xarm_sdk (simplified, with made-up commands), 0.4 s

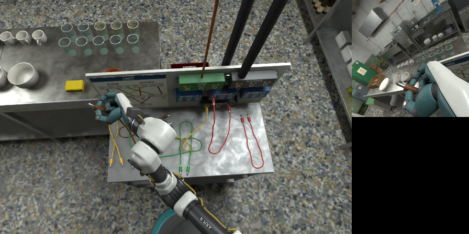R 622 -159 1419, 63 73 -26, 73 -67 -12, 2, tips 19 34 106, 18 58 108, 6 45 63, -10 43 56, -22 42 51. Base. Camera 276 -160 2003, 26 -24 -93, -69 -72 -1
arm.set_servo_cartesian([621.9, -158.6, 1419.5, -154.2, -73.4, 22.6])
arm.set_gripper_position(18)
arm.move_thumb(18.5, 34.2, 105.9)
arm.move_index(18.3, 57.8, 108.2)
arm.move_middle(6.1, 44.7, 62.7)
arm.move_ring(-10.4, 43.0, 55.9)
arm.move_little(-22.2, 41.6, 51.0)
base.move(0.0, 0.0, 0.0)

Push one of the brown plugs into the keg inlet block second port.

arm.set_servo_cartesian([602.8, -180.9, 1389.4, -151.6, -70.2, 16.8])
arm.set_gripper_position(0)
arm.move_thumb(20.7, 55.6, 92.1)
arm.move_index(23.6, 35.6, 92.8)
arm.move_middle(6.1, 44.8, 62.7)
arm.move_ring(-10.5, 43.1, 55.5)
arm.move_little(-21.5, 40.8, 51.8)
base.move(0.0, -0.1, 0.0)
